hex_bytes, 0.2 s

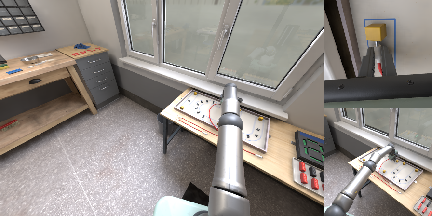R 516 631 732, 25 92 30, -56 39 -73, 11. Base. Camera 658, 0 67 74, 100 0 0

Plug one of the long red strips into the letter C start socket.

82C803802800800800FEE800800800
